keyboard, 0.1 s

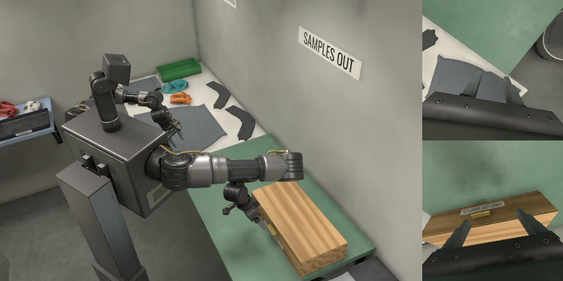R 77 1251 1062, 40 90 16, -37 0 93, 101. L -288 1215 1574, 28 95 13, -72 30 -63, 46. Base. Camera 1376, -6 61 79, 100 9 0

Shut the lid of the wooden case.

R> a8 r7 w8
